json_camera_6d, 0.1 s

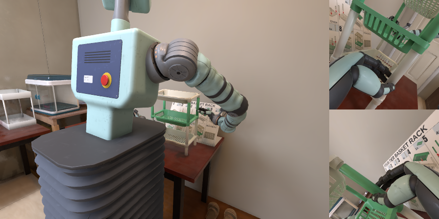R 214 6 1007, -95 -26 17, 24 -24 94, 12, tips 14 24 105, 21 47 106, 6 49 106. L -79 121 1056, 26 48 -84, -96 6 -26, 10, tips 13 -26 104, 20 -49 105, 5 -48 105. Base. Camera 1109, 2 -97 -24
{"right": {"position": [0.214, 0.006, 1.007], "rotation": [0.201, -0.937, -0.286, 0.237, -0.237, 0.942], "gripper": 0.012, "thumb": [0.014, 0.024, 0.105], "index": [0.021, 0.047, 0.106], "middle": [0.006, 0.049, 0.106]}, "left": {"position": [-0.079, 0.121, 1.056], "rotation": [0.074, -0.875, -0.478, -0.963, 0.062, -0.262], "gripper": 0.010, "thumb": [0.013, -0.026, 0.104], "index": [0.020, -0.049, 0.105], "middle": [0.005, -0.048, 0.105]}, "base": [0.000, 0.000, 0.000]}

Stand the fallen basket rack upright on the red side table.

{"right": {"position": [0.213, 0.011, 1.009], "rotation": [0.201, -0.937, -0.286, 0.238, -0.236, 0.942], "gripper": 0.000, "thumb": [0.016, 0.043, 0.098], "index": [0.017, 0.034, 0.100], "middle": [0.005, 0.043, 0.103]}, "left": {"position": [-0.080, 0.128, 1.057], "rotation": [0.075, -0.874, -0.479, -0.963, 0.062, -0.262], "gripper": 0.000, "thumb": [0.015, -0.042, 0.099], "index": [0.019, -0.042, 0.103], "middle": [0.005, -0.042, 0.102]}, "base": [0.000, 0.000, 0.000]}
